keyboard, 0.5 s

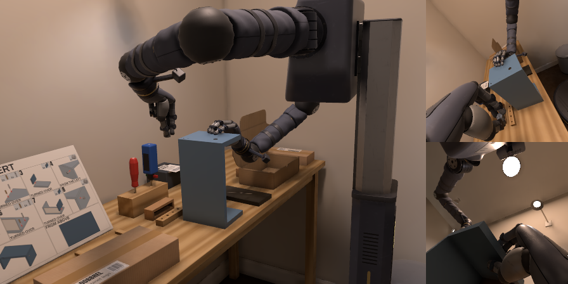R -3 294 1331, -75 -1 -66, 11 -99 -11, 9, tips 17 34 124, 22 59 126, 4 57 125, -13 54 122, -28 54 109. L -130 223 1095, 4 99 13, -30 13 -95, 4, tips 15 -35 124, 24 -52 126, 6 -55 125, -10 -43 56, -22 -42 51. Base. Camera 569, -1 23 97, 100 4 0

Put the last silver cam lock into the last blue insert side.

R> r1 w3 x9 ring 1 -1 -1 L> d49 f5 w65 k4 q6 j1 x4
